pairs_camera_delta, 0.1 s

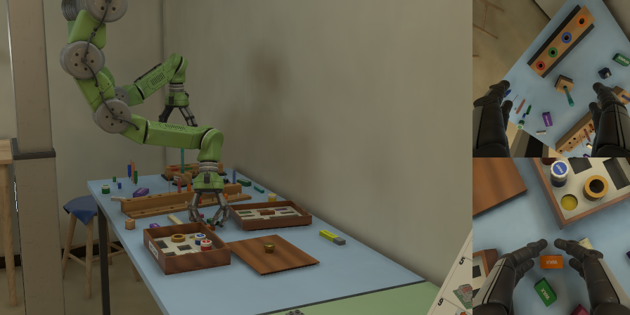R -83 194 1653, 0 98 -17, -100 0 -1, 10, tips 18 -13 147, 18 12 147, -18 37 146, -18 -38 147. L -234 -112 2195, -1 98 21, 91 9 -40, 126, tips 18 74 147, 18 -74 147, -18 -74 147, -18 74 147. Base. Camera 572, 1 -98 -21

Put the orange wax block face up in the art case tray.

R: position x=+0 y=+2 z=+0 rotation rx=+2.0 ry=+0.0 rz=+0.1 grip=+1 thumb thumb_x=+0 thumb_y=+0 thumb_z=+0 index index_x=+0 index_y=+1 index_z=+1 middle middle_x=+0 middle_y=+0 middle_z=+0 ring ring_x=+0 ring_y=+0 ring_z=+0 | L: position x=+0 y=+0 z=+1 | base forward=+0 left=+0 turn_left=+0.0
